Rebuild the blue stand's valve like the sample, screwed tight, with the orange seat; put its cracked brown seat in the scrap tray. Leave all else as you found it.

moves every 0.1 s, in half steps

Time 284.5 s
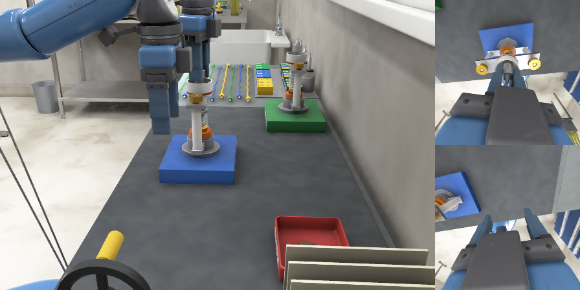C523 R478560416501600500493500400072e401526423 L489556474500600500458500409024e418513508

L499500498500586500500
L500500500500602500500
L500500500500604500500
L500500500500604500500
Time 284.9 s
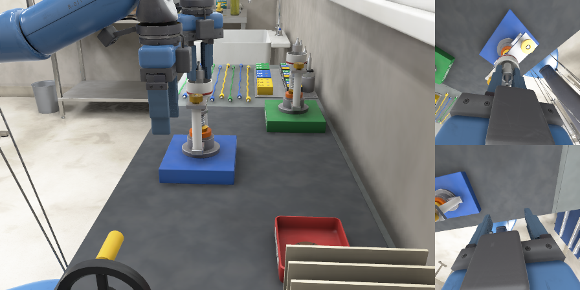C523 R478560416501600500493500400072e401526423 L489556474500600500407500464024e418513508

L500500500500606500500
L500500500500606500500
L500500500500602500500
L500500500500592500500
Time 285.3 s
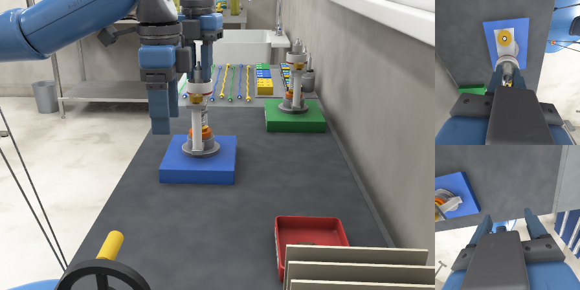C523 R478560416501600500493500400072e401526423 L489556474500600500409500541025e418513508

L500500500500582500500
L500500500500568500500
L500500500500556500500
L500500500500544500500
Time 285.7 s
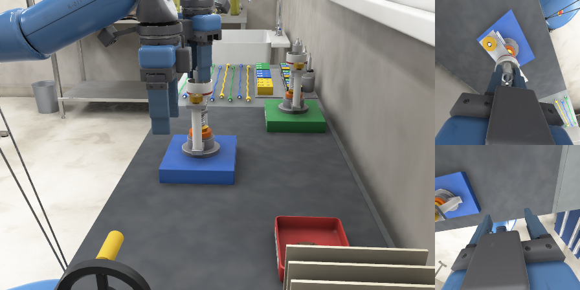C523 R478560416501600500493500400072e401526423 L489556474500600500437500577025e418513508

L500500500500534500500
L500498500500520500500
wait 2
L500498500500502500540
L499498498500502500540
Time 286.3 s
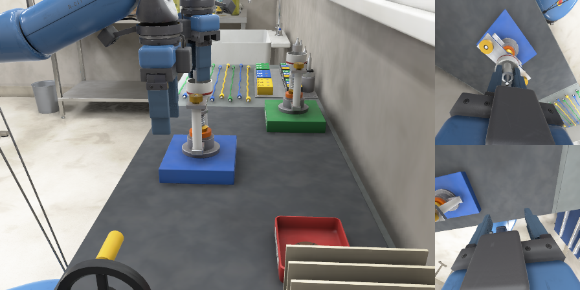C523 R478560416501600500493500400072e401526423 L489556474500600500446500584025e418513508

L499498498500502500540
L500498500500502500540
L500500500500502500540
L500500500500500500540
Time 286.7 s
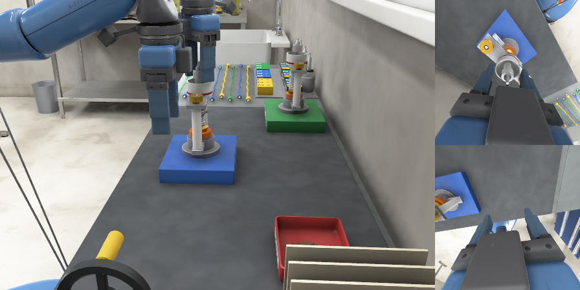C523 R478560416501600500493500400072e401526423 L489556474500600500446500584065e418512508

L500500500500500500536
hold
L498500501
hold
L498494501
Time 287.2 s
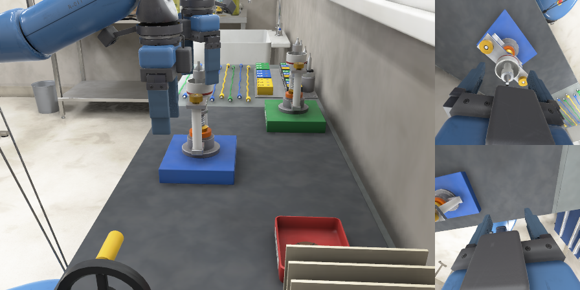C523 R478561416501600500493500400072e401526423 L489556474500600500446500584094e418513508

L500472500
L500450500499498498500
L500444504496492493500
L500454512493482488500
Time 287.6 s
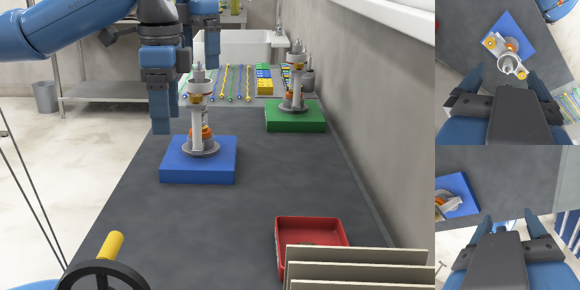C523 R478561416501600500493500400072e401526423 L489547474502600498444503583094e418512508

L499472526490462487500
L499488538489442493500
L496498549485426498500
L496502556483416499500
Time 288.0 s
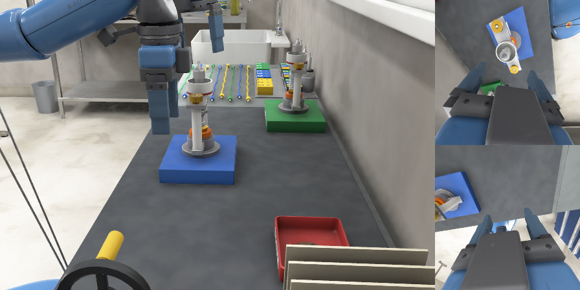C523 R478560416501600500493500400072e401526423 L489543482511599492416513552094e414518514

L497504558485414502500
L497506558486414504500
L495508559487412505500
L495510559488412507500
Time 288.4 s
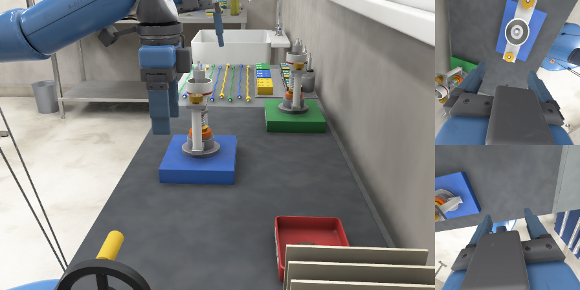C523 R478561416501600500493500400072e401526423 L488545495515598490402514486094e410523521

L495512559488414507500
L494516560490414506500
L495516559492412507500
L495516559493412509500
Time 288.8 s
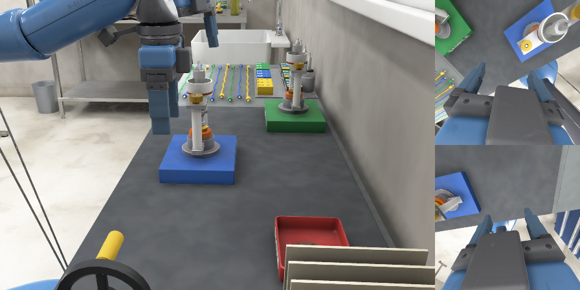C523 R478560416501600500493500400072e401526423 L487548509516598493432506427094e407526526

L494516557494416506500
L494514552496422505500
L495510543496438505500
L497506530497458502500
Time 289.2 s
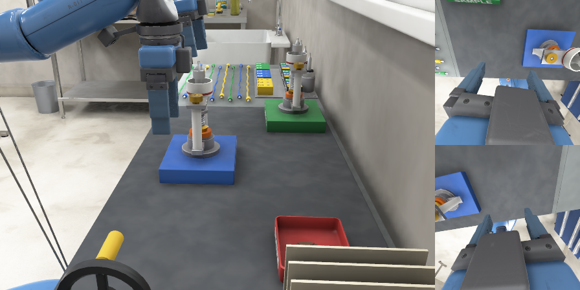C523 R478560416501600500493500400072e401526423 L486551520515599498484500401094e405527530

L498504513500478500500
L499500503
hold
hold
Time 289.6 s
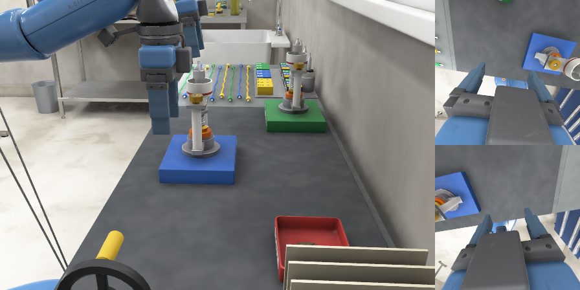C523 R478561416501600500493500400072e401526423 L485552522515599499494500400094e405527530

hold
hold
hold
hold
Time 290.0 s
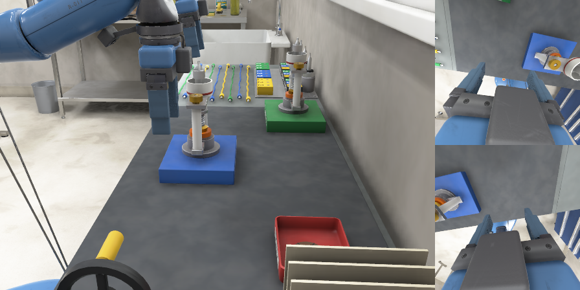C523 R478560416501600500493500400072e401526423 L485552522515599499494500400094e405527530

hold
hold
hold
hold
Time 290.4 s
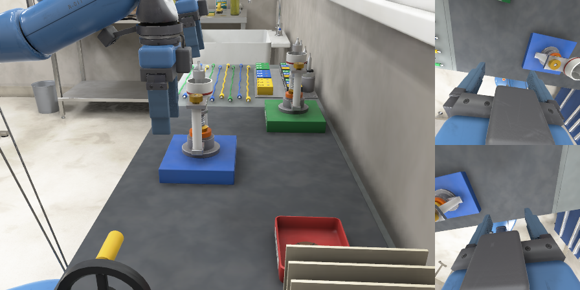C523 R478561416501600500493500400072e401526423 L485552522515599499493500400094e405527530

done
